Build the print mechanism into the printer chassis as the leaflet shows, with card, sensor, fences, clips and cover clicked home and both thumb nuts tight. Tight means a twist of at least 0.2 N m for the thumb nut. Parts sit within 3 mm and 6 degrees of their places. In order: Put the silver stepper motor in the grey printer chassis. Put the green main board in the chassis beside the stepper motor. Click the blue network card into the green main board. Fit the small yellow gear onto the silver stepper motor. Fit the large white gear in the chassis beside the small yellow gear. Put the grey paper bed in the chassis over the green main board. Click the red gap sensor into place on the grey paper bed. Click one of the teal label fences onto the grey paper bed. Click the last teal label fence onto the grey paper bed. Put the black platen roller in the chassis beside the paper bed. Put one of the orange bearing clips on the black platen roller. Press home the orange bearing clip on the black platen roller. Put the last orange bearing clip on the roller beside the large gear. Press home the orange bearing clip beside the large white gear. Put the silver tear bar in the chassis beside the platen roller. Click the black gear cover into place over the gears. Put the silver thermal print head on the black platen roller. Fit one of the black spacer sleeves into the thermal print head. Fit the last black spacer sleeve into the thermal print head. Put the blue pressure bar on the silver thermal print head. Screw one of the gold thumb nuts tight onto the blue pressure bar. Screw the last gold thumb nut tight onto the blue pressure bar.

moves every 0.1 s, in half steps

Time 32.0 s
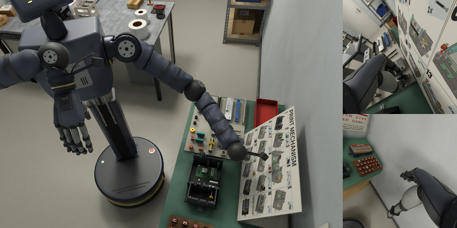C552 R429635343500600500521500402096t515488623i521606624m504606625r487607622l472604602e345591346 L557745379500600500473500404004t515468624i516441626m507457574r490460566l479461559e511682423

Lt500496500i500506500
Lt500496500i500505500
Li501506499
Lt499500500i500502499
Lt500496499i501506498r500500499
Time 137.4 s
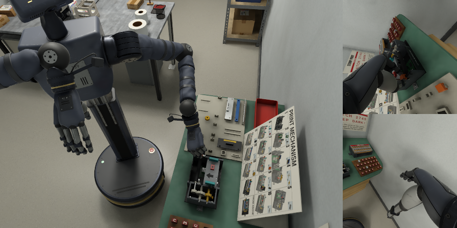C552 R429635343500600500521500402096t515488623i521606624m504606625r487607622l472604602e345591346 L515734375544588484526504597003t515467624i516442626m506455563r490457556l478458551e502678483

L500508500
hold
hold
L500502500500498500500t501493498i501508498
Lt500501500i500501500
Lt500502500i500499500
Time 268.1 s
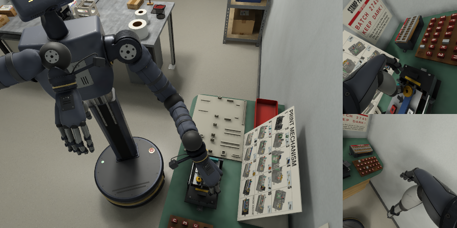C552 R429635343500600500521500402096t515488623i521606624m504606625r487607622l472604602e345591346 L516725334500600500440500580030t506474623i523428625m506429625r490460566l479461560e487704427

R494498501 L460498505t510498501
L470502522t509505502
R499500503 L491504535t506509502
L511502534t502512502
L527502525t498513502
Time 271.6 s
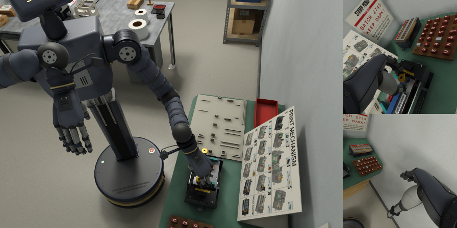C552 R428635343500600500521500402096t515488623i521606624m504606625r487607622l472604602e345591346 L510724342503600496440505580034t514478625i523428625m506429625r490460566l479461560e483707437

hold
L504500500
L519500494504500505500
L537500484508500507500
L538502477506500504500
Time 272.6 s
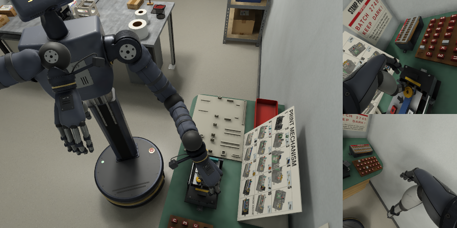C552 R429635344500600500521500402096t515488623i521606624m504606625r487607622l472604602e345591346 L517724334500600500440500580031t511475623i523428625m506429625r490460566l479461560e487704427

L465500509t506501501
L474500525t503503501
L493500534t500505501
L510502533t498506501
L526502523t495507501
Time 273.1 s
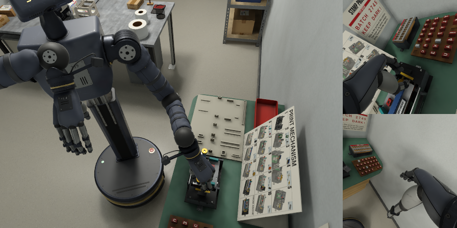C552 R428635343500600500521500402096t515488623i521606624m504606625r487607622l472604602e345591346 L511724338500600500440500580031t524475624i523428625m506429625r490460566l479461560e485706432

L537500510t491505500
L539500494t490500500
L533500476t490493499
L515500465t494488499
L493500464t499487499
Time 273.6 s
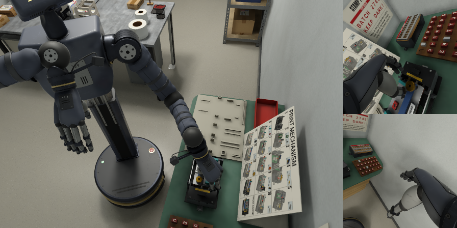C552 R429635344500600500521500402096t515488623i521606624m504606625r487607622l472604602e345591346 L518725336500600500440500580038t510482624i523428625m506429625r490460566l479461560e487704429

L473498475t502491499
L464496488t506494500
L463496506t510499501
L470498522t509505501
L489502534t506509502
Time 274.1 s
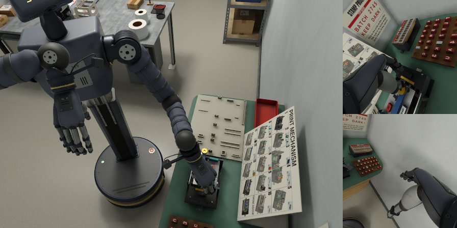C552 R428635343500600500521500402096t515488623i521606624m504606625r487607622l472604602e345591346 L511724334500600500440500580021t516465622i523428625m506429625r490460566l479461560e485706428

L506502537t502514502
L505500535497500497500t497514502e506502539
L499498531493500494500t492514502
L500500520t491510501
R503500501 L501500506497500499500t496501500
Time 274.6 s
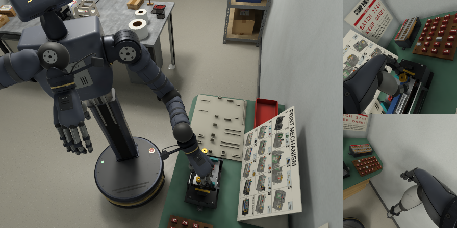C552 R429635344500600500521500402096t515488623i521606624m504606625r487607622l472604602e345591346 L511724342502600497440504580037t518481624i523428625m506429625r490460566l479461560e485707437

L499500498t498497500
L497500497t500495500
R497500499
hold
Lt500496500i500504500m500504500
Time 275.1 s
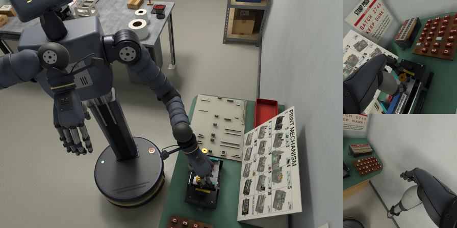C552 R429635343500600500521500402096t515488623i521606624m504606625r487607622l472604602e345591346 L510724342503600496440505580034t515478624i523428625m506429625r490460566l479461560e484707438

L499500503500504500500t500495500m500505500
L497500503500508500500t500495500i500505500m500505500
Lt500495500i500505500m500505500
Lt500496500i500505500m500505500
Lt500496500i500505500m500501500
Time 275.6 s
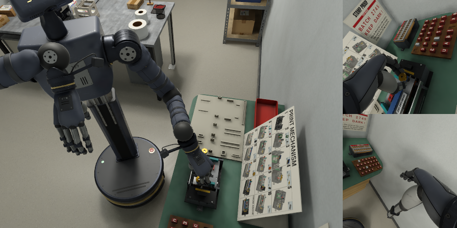C552 R429635343500600500521500402096t515488623i521606624m504606625r487607622l472604602e345591346 L510724342502600496443505582021t515472625i524435626m506436626r490460566l479461560e485706439

Lt500499500i500501500m500501500
L498500501500502500500t501486496i499507498m500507497r500500499l500500499
L498500501500504500500t502474490i498513495m499513494r500500497l500500497
L500500500500516500500
L500500500500532500500t503475491i498514496m499514495r500500497
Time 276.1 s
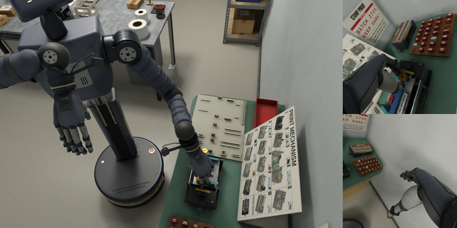C552 R429635343500600500521500402096t515488623i521606624m504606625r487607622l472604602e345591346 L510724342502600496451505587017t515469624i524436625m505437625r490460563l479461557e486706440

L500500500500540500500i498514495r500500497l501499498
L500500500500540500500t502475490i498515495l501499498
L498500501500540500500t501474490m501512495r500500497l501499498
L498500501500538500500t500473489r500500497l500500498
L498500501500522500500t499472489i497515495m501513494l500500498
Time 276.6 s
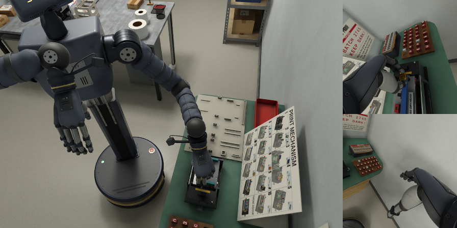C552 R429635343500600500521500402096t515488623i521606624m504606625r487607622l472604602e345591346 L510724342501600495484505599016t518468624i524437625m506438625r490460559l479460554e496700444

Lt500469486i497517494m500515493r500499497l500500498
Lt500467485i497518493m499516492l500499498
L498508501501500502500t503476489i498513495m499515492
Lt504475488m499516492r499499499
Lt505474487m499516491r499498499l500499499
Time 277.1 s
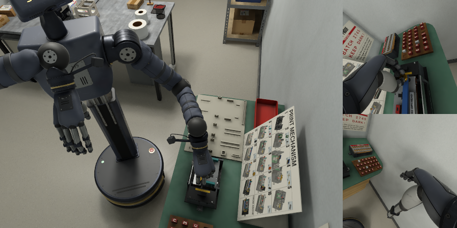C552 R428635343500600500521500402096t515488623i521606624m504606625r487607622l472604602e345591346 L510723342501600495485506599007t514462622i524441624m506438626r490459557l478459552e497699444

L498508501500506500500i497514495
L498510501502532499500
L500510500502560499500
L500510500503574501500e544462485
L500510500503578501500e535466471
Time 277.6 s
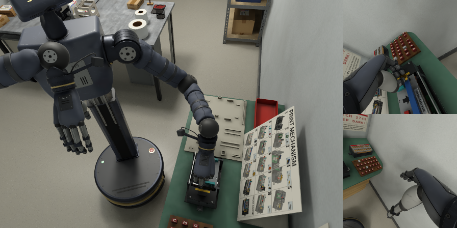C552 R429635344500600500521500402096t515488623i521606624m504606625r487607622l472604602e345591346 L510723342499600495530505595007t515462622i523440625m504440625r490457556l478458551e504692443

L500510500502578499500e527472457
L500510500500572500500
L498510501500546500500
L497510503502518499500
L497510503
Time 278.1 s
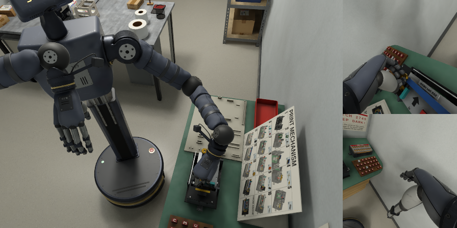C552 R429635343500600500521500402096t515488623i521606624m504606625r487607622l472604602e345591346 L511723342497600495566506575007t518463622i523440625m504441624r490457556l478458551e509687434

hold
L497510503502504499500
L497510503502514499500
L497510503502526499500
L497510503503532501500
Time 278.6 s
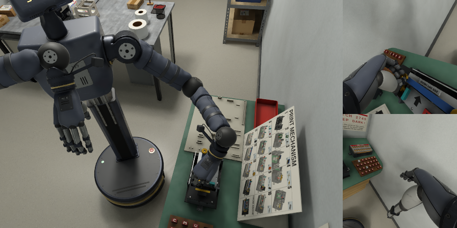C552 R429635343500600500521500402096t515488623i521606624m504606625r487607622l472604602e345591346 L511723342496600496573506568007t519463623i523440625m504441624r490457556l478458551e510686432

L497510503502532499500
L495510504502522499500
L495510504
hold
hold
L496506506t498479491i499511496m502509495
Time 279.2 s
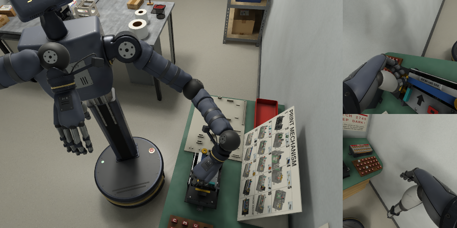C552 R429635343500600500521500402096t515488623i521606624m504606625r487607622l472604602e345591346 L511723341495600496582506557007t521463622i523440625m504442624r490457556l478458551e510685427

L496500506t497487495i499507497m502506497r500499499
L496490506t496491497i500505498m502503498
L494482507t495495498i499503498m501502498
L494480507t496498499i499502499m501502499
Lt498502501i500500501m500501501
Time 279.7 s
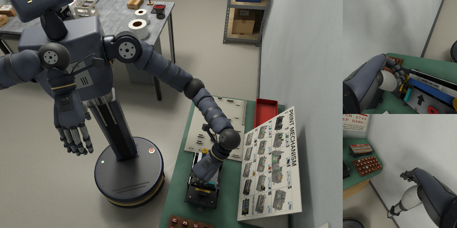C552 R429635343500600500521500402096t515488623i521606624m504606625r487607622l472604602e345591346 L511721342496600497582505556000t517457621i523443623m506444622r490457555l478458551e511684428

Lt499503502m500500501r500500501
Lt499504503i501500502m500501502r500503511l501503509
Lt499502503i501502501m500502502
Lt500500502i501503501
Lt500497501i500505500m500505500
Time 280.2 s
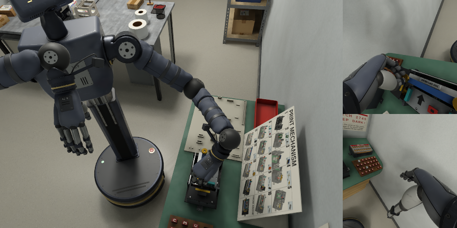C552 R429635343500600500521500402096t515488623i521606624m504606625r487607622l472604602e345591346 L511720342496600497582505556003t515462624i524443626m506445626r490460565l479461559e511684428

Lt500506500i500494500m500493500
Lt500516500i500484500m500483500
hold
Li500490500
L498500501500486500500
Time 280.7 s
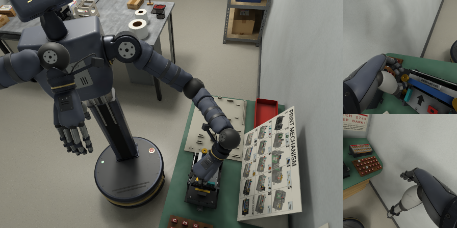C552 R429635343500600500521500402096t515488623i521606624m504606625r487607622l472604602e345591346 L511720342496600497582505556031t515476625i524430626m506430626r490460566l479461560e511684428

L496500502500446500500
L496498502500408500500
L497498503500394500500e476532579
L497498503499392498500
L496500500499392498500e450550529
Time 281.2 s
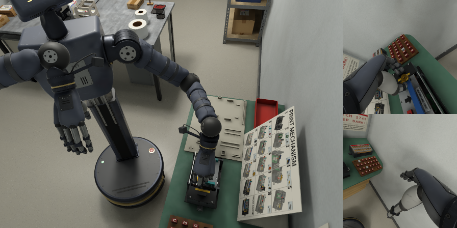C552 R429635344500600500521500402096t515488623i521606624m504606625r487607622l472604602e345591346 L510720343499600496519504598033t515477625i524429626m506429626r490460566l479461560e506691444

L497502497497404499500
L498510496498444501500
L499518498500482500500
L501520502
L501514502
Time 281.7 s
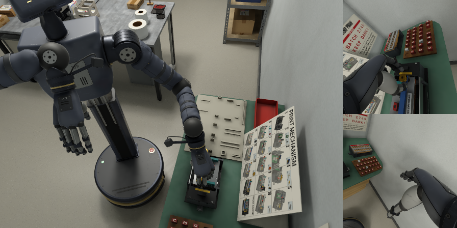C552 R428635343500600500521500402096t515488623i521606624m504606625r487607622l472604602e345591346 L510723342501600495474505596033t515477625i524429626m506429626r490460566l479461560e497699445

hold
hold
hold
hold
L502500499500512500500t500493500i500506500m500506500
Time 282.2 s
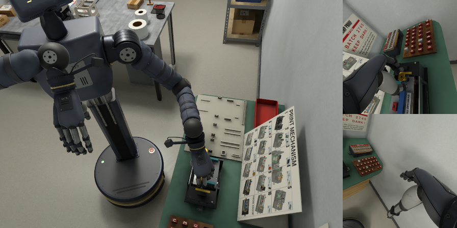C552 R428635343500600500521500402096t515488623i521606624m504606625r487607622l472604602e345591346 L510724342501600495474505597033t515477625i524429626m506429626r490460566l479461560e497699445

L502500499500524500500
Lt500493500i500506500m500506500
Lt500494500i500506500m500506500
L500500500500502500500t500498499i500502499m500502499
Lt501485495i499508497m500507496r500500498l500500499
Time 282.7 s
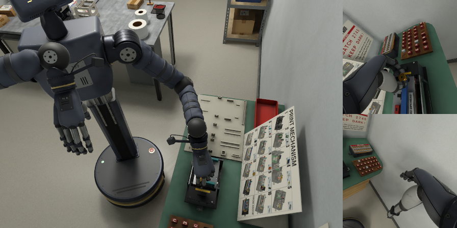C552 R429635343500600500521500402096t515488623i521606624m504606625r487607622l472604602e345591346 L510724342500600495485505599020t515471625i524436626m506435626r490460566l479461560e500696445

Lt503472489i497513495m500513494r500500497l500500497
L498500501500502500500t504464484i497518494m499517492l501500497
L500500500500516500500i497517494r500500497
L502500499500532500500t502472489i498513496m499514495r500500497l501499497
L504506500502540499500t500482492i498507497m501511495
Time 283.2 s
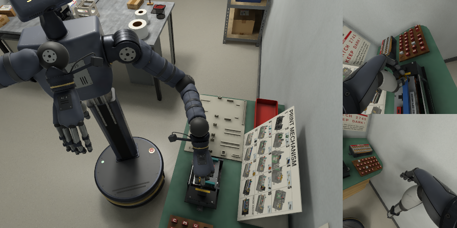C552 R428635344500600500521500402096t515488623i521606624m504606625r487607622l472604602e345591346 L510723342500600495498505600008t518462622i523441624m505437625r490460562l479461556e503694445

L504508498500540500500t500482492i498508497m501511495r500500497
L502508499500540500500t499481491i498509496m501511494r500499497l500500498
L500508500500538500500t498480491m500512494
L500508500500526500500t497479491i499511496r500499498l500499498
Lt496478490m500512494
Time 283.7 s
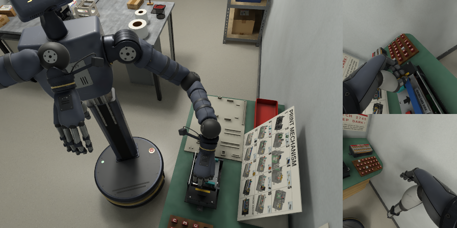C552 R429635344500600500521500402096t515488623i521606624m504606625r487607622l472604602e345591346 L510723342499600495529505595007t523462622i523440624m505439625r490459558l479460553e508689444

Lt496477490i498512496m500513494r500499499l500499499
Lt496476489r500499499
L498508501500504500500t496475488i498512495m500513493
L498508501502514499500t497474487i498513495m501514493r500499499
L498508501502526499500
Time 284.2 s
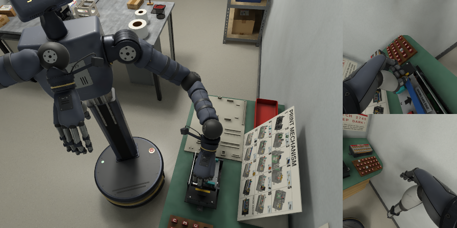C552 R429635344500600500521500402096t515488623i521606624m504606625r487607622l472604602e345591346 L511723342498600495536505593007t524462622i523441624m505439625r490458557l478459552e509688443

L498508501500534500500
L496508502500532500500
L496508502503520501500
L496508502503510501500
hold
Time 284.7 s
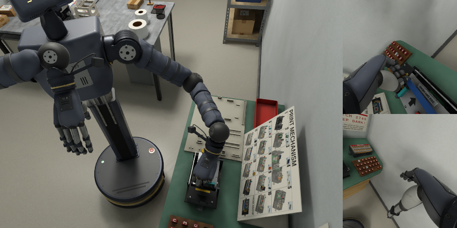C552 R429635343500600500521500402096t515488623i521606624m504606625r487607622l472604602e345591346 L511723342497600495552506585006t527462622i523441624m506440625r490457557l478459552e510686439

L495508504
Lt493476488i498512495m500511493r499499499l500499499
L495504504t492483493i499508497m500508495
L495498504t491489496i499505498m500505497
L495488504t490493498i499503499m501503498r500500499
L495480504t490496499i500502500m501502499
L496480502t492498500i500501500m501502499
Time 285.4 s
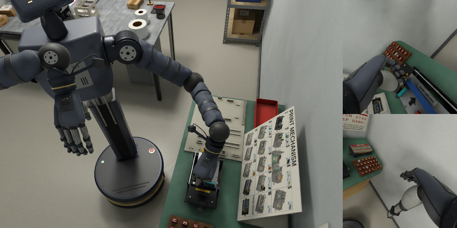C552 R429635343500600500521500402096t515488623i521606624m504606625r487607622l472604602e345591346 L511721342497600496553505585002t519459621i523443624m506441624r490457556l478458551e511686439

Lt497501501i500500501m500501500
Lt499502501r500500501
Lt499502502i501501501m500502501r500503511l501503509
L500500500i501502501m500502502
Lt499500502i501503501r500502508
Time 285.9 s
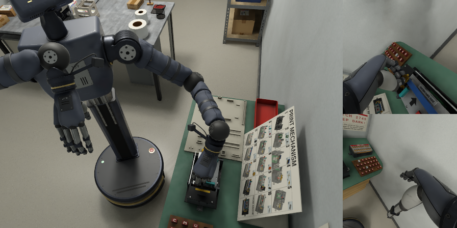C552 R429635343500600500521500402096t515488623i521606624m504606625r487607622l472604602e345591346 L510720342497600496553505585004t516461623i523442625m506443624r490459561l479460555e511685439

Lt499497500i500505500m500504500
Lt500508500i500494500m500494500
Lt500516500i500484500m500485500
L500500500500486500500i500484500
L500500500500452500500
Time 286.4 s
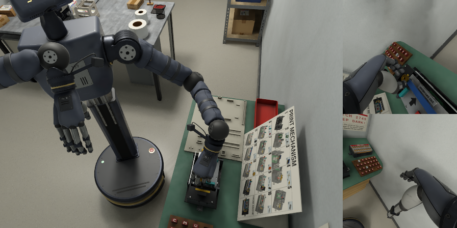C552 R429635343500600500521500402096t515488623i521606624m504606625r487607622l472604602e345591346 L510720342497600496552505585020t515471624i524435626m506435625r490460566l479461560e511685440

L496500502500422500500t500504500e479524540
L495500502500408500500
L496498500500404500500e449552509
L497500499499404498500
L499502498499416498500
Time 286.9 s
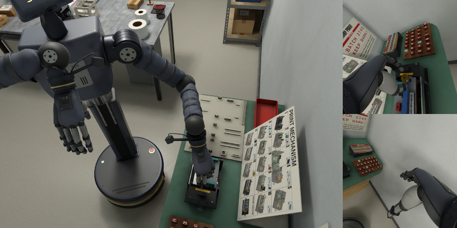C552 R429635344500600500521500402096t515488623i521606624m504606625r487607622l472604602e345591346 L510720343500600495479505598033t515477624i524429626m506429625r490460566l479461560e500696445

L499510498499452498500
L497520499
L501520502
L501512502
L500506500500500500500
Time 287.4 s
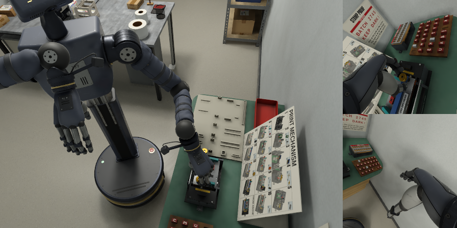C552 R429635343500600500521500402096t515488623i521606624m504606625r487607622l472604602e345591346 L510723342502600495451506587033t515477624i524429626m506429625r490460566l479461560e495701443

hold
hold
hold
L500502500502498499500t500494500i500506500m500505500
L500504500502494499500
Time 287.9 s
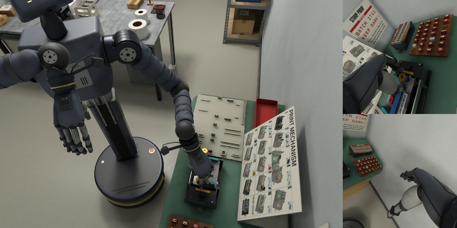C552 R429635343500600500521500402096t515488623i521606624m504606625r487607622l472604602e345591346 L510724342503600495450505586031t515476625i524430626m506430626r490460566l479461560e495701443

Lt500494500i500506500m500505500
L500502500500498500500t500495500i500506500m500506500
L500500500t500496500i500501500m500506500
Lt500494498i499504498m500503498
Lt502480493i498510496m500508495r500499498l500500498
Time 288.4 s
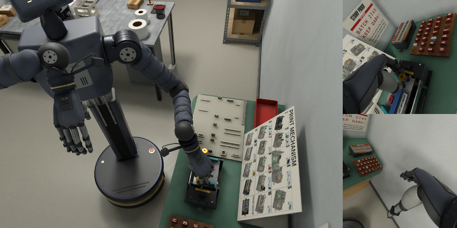C552 R429635343500600500521500402096t515488623i521606624m504606625r487607622l472604602e345591346 L510724342503600496448505585020t515471625i524436625m506436626r490460566l479461560e494701442

L498502501500504500500t503474490i498514495m499511494r500500497l501500497
L498500501500524500500i498513496
L501498502500544500500t502476491i498513496m500512495r500500497l501499497
L503498501500554500500t502476491m500513495r500500497
L502498499498552501500t501476491i497514496l500500498
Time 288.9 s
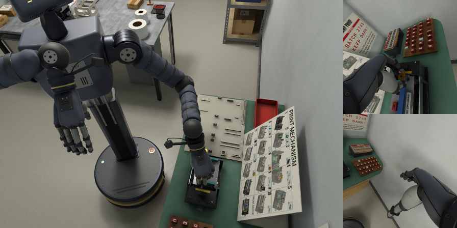C552 R429635343500600500521500402096t515488623i521606624m504606625r487607622l472604602e345591346 L510725342502600495478505597016t519469624i524436625m505438624r490460561l479460555e501696446

L500498500498532501500t500472488i497516494m500513494r500500497l500500498
Lt498469486i497518493m500513494l500500498
L497498499500502500500t497468485i497520493r500499497l500499498
Ll500499498
L497498499500502500500t496468485r500499498
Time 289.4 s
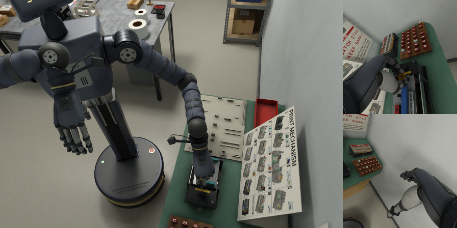C552 R429635343500600500521500402096t515488623i521606624m504606625r487607622l472604602e345591346 L510725342501600495487505599015t520468624i523436626m505439624r490459558l478459552e504693447

L498498501500514500500r500499498l500499498
L498498501500526500500
L497498499500532500500t495469486i498520492r500499499
L497498499500532500500
L497498499500520500500t493469486r499498500
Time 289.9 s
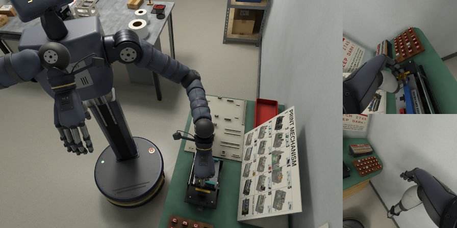C552 R429635343500600500521500402096t515488623i521606624m504606625r487607622l472604602e345591346 L511725342500600495510505599015t520468624i523436626m504439624r490458556l478458551e508688447

hold
hold
L498498501500514500500t492469485
L498498501500526500500
L497498499500532500500t491469485
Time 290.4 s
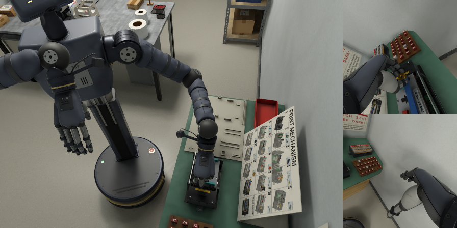C552 R429635343500600500521500402096t515488623i521606624m504606625r487607622l472604602e345591346 L511725342499600495523505597015t520468624i523436626m504439624r489457556l478458551e510686446

L497498499500530500500
L497498499500518500500t490469485
L496498502501508502500
hold
L497498499500502500500t489469485
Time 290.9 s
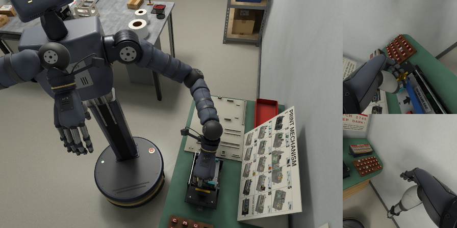C552 R429635343500600500521500402096t515488623i521606624m504606625r487607622l472604602e345591346 L511725342498600495533505594015t519468624i523436626m504439624r489457556l478458551e511685444

L496498500500504500500
L498498501500514500500
L497498499500524500500
L497500499502530499500
L497498499500530500500
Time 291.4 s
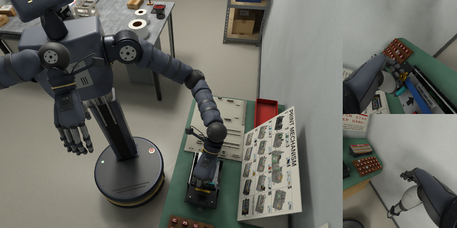C552 R429635343500600500521500402096t515488623i521606624m504606625r487607622l472604602e345591346 L511725342498600495546505588009t504463621i523436625m505441624r489457556l478458551e512684442

L495498502501520502500t505477491i497521492m501510495
L498498510502508499500t513488496m500512495
R500496509 L504498514
Lt512488495i499515495m499514494
L509502511t511491496r500500499
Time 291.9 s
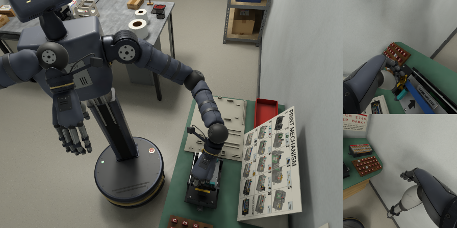C552 R428635343500600500521500402096t515488623i521606624m504606625r487607622l472604602e345591346 L509723341497600495555506584000t508446616i523446623m506441625r489457556l478458551e512683439

L510502507t509497500i499509498m500512495
L507500506t508502502i498505499m500509496
L507496506t506506504i499502499m500507497
Lt504508504i499501499m499506497
Lt503509504i500501500m500505498
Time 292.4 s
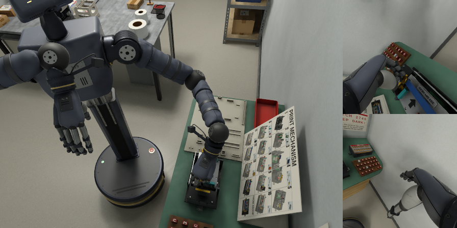C552 R429635343500600500521500402096t515488623i521606624m504606625r487607622l472604602e345591346 L510723342497600495555506584000t514450619i523446624m506440626r490457556l478458550e513683440

L501500502500500500500t502508503i499501500m500505498
hold
hold
hold
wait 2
L502500504502492499500t501505501i500498500m500501498r500501501l500500501
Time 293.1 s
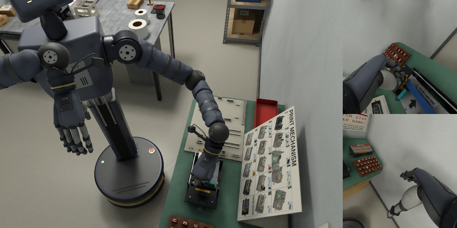C552 R429635343500600500521500402096t515488623i521606624m504606625r487607622l472604602e345591346 L509722341497600495555506583000t514456621i523446625m506441626r490457556l478458550e513683439

L503494507502458499500t501512503i501491501m500495499r500502504l501501503
L506490508504424498500t501519503i501485501m500489500r500501506l501502507
L503490507502408499500t500517502i501486501m500488501r500502508l501502505e480522539
L499494503499404498500l500501503e460546518
L497500499499402498500l500500502
